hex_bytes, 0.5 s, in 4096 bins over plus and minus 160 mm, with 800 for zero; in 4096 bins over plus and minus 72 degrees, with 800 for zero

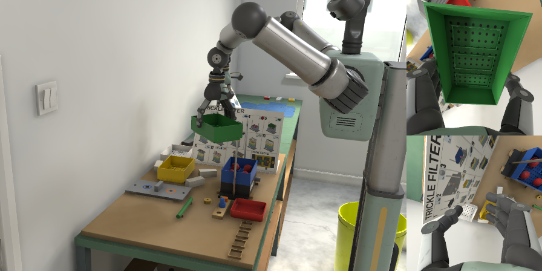R 102 409 1889, 1 100 0, 18 0 -98, 44, tips 0 -32 145, 23 30 147, 0 30 147, -23 30 147. L 59 394 1471, 0 100 0, -87 0 -49, 114, tips 0 65 146, 23 -66 147, 0 -66 147, -23 -66 147. Base. Camera 739, 1 29 96, 100 -4 0

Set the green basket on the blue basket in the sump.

8017FB802800800800A5D80080080080080080080080080080080080059C30F6287F67FE9A9363800800800800800800800800800800800800800800800
